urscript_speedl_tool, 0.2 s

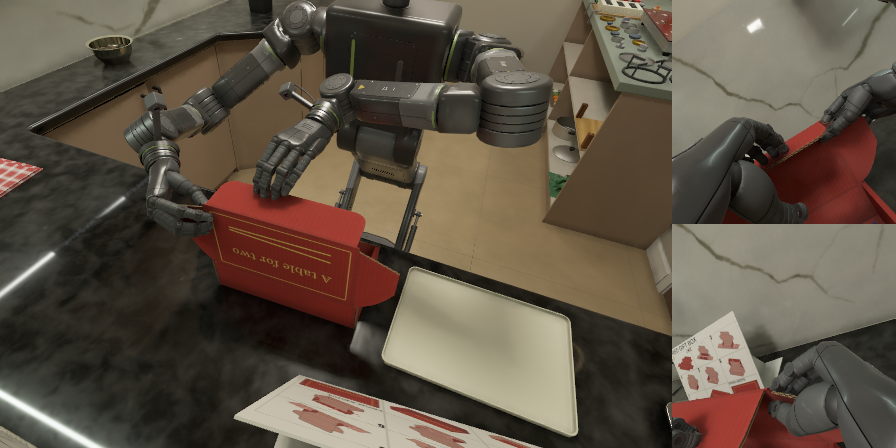R -197 429 434, 87 34 -36, -39 1 -92, 0, tips 18 37 124, 26 49 124, 5 50 125, -13 51 122, -27 50 109. L -94 408 496, -37 79 -50, 31 61 73, 62, tips 15 -9 125, 21 -84 125, 4 -88 126, -13 -85 121, -27 -87 109. Base. Camera 621, 3 71 71, 100 -4 0

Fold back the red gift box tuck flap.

speedl(in_tool([0.002, 0.000, 0.002, 0.00, 0.00, 0.00]), a=5) # right
rq_move(254) # right
set_thumb([-0.003, 0.005, 0.000]) # right
set_index([0.001, -0.005, -0.004]) # right
set_middle([0.000, 0.000, 0.000]) # right
set_ring([0.005, -0.004, -0.003]) # right
set_little([0.006, -0.002, -0.002]) # right
speedl(in_tool([-0.009, 0.038, 0.064, 0.22, 0.04, 0.06]), a=5) # left
rq_move(106) # left
set_thumb([0.000, 0.000, 0.000]) # left
set_index([-0.004, 0.006, -0.005]) # left
set_middle([0.000, 0.006, 0.000]) # left
set_ring([0.005, 0.004, 0.001]) # left
set_little([0.000, 0.000, 0.000]) # left
set_base([0.000, 0.000, 0.00])
